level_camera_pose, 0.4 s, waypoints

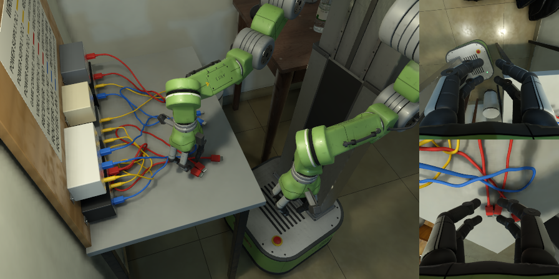R -59 781 559, 0 100 0, 53 0 85, 28, tips 18 -22 146, 18 22 147, -18 22 147, -18 -22 146. L 218 791 416, -1 100 0, -98 0 -20, 20, tips 18 18 147, 18 -18 147, -18 -18 147, -18 18 147. Base. Camera 841, 0 78 63, 100 0 0
R485695390500600500553500585028t500500500i500500500m500500500r500500500 L555698354499600500402500480020t500500500i500500500m500500500r500500500 B500500500

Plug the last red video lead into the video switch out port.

R486697389500600500553500585028i500500499 L555698354500600500402500480020t500499500i500499501r500501500
